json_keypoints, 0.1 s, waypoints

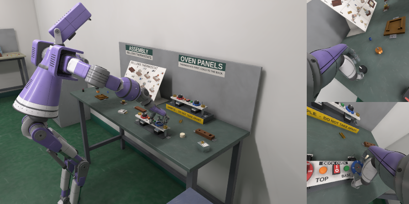R 405 -563 855, -3 -1 -100, 82 -57 -2, 28, tips 17 18 107, 17 77 108, 6 45 63, -10 43 56. L 514 441 845, 0 0 -100, -71 70 0, 39, tips 15 -20 124, 24 -74 125, 6 -74 125, -10 -40 66. Base. Camera -406 -1476 1493, 60 71 -37, 76 -64 0
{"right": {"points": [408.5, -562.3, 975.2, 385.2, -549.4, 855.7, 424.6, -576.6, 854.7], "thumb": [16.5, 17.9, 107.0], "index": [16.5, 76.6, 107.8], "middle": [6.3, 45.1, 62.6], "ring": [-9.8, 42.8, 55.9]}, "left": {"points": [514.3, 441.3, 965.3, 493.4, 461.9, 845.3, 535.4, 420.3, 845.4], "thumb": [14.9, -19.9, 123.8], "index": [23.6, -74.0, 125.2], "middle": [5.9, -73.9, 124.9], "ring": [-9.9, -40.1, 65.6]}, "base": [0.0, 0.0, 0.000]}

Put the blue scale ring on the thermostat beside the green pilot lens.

{"right": {"points": [408.7, -562.8, 973.2, 391.9, -554.2, 853.6, 418.6, -572.8, 853.0], "thumb": [17.2, 28.3, 104.2], "index": [18.1, 65.4, 104.6], "middle": [6.3, 45.1, 62.5], "ring": [-9.8, 42.8, 55.8]}, "left": {"points": [514.7, 440.9, 966.0, 493.2, 461.8, 846.0, 535.7, 420.4, 845.9], "thumb": [15.0, -19.7, 123.8], "index": [23.6, -74.0, 125.1], "middle": [5.8, -74.0, 124.9], "ring": [-9.9, -40.1, 65.7]}, "base": [-0.2, 0.1, 0.000]}
